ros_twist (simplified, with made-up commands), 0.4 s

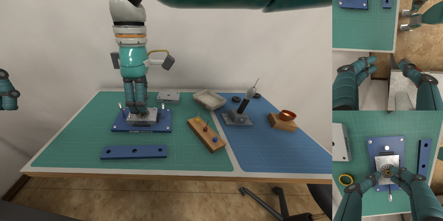R 432 67 54, -5 1 -100, -100 4 5, 20, tips 0 -24 147, 12 13 146, -12 14 147. L 317 290 127, 0 -1 -100, -100 2 0, 46, tips 0 32 145, 12 -32 146, -12 -32 146. Base. Head 0 40. Camera 193 0 241, 76 0 -64, 0 -100 0

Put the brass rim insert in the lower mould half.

right_twist: {linear: {x: -0.002, y: -0.065, z: 0.089}, angular: {x: 0.00, y: 0.00, z: -0.02}}
right_gripper: {position: 0.014}
right_thumb: {thumb_x: 0.000, thumb_y: 0.013, thumb_z: -0.004}
right_index: {index_x: 0.000, index_y: 0.002, index_z: 0.000}
right_middle: {middle_x: 0.000, middle_y: 0.004, middle_z: 0.000}
left_twist: {linear: {x: 0.197, y: -0.167, z: -0.046}, angular: {x: 0.00, y: -0.02, z: 0.00}}
left_gripper: {position: 0.050}
left_thumb: {thumb_x: 0.000, thumb_y: 0.012, thumb_z: 0.002}
left_index: {index_x: 0.000, index_y: -0.008, index_z: 0.000}
left_middle: {middle_x: 0.000, middle_y: -0.009, middle_z: 0.000}
cmd_vel: {linear: {x: 0.000, y: 0.000}, angular: {z: 0.000}}
head: {pan: 0.00, tilt: 0.00}
